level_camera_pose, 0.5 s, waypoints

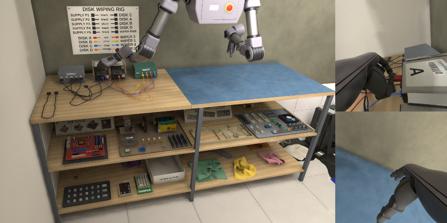R 494 549 1985, 0 100 0, 9 0 100, 96, tips 15 -12 123, 26 105 124, 5 106 125, -16 106 122, -40 102 103. L -442 642 1769, -45 89 10, 73 30 62, 0, tips 15 -40 108, 21 -51 110, 5 -45 63, -12 -43 55, -28 -40 51. Base. Camera 736, 2 47 88, 100 -3 0
R624637746500600500509500600096t500500500i500500500m500500500r500500500l500500500 L389660692455589510573530562000t500500500i500500500m500500500r500500500l500500500 B500500500

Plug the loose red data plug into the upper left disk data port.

R624637747500600500509500600096 L389660693455589511573530561000t501492496i499510494l500500501
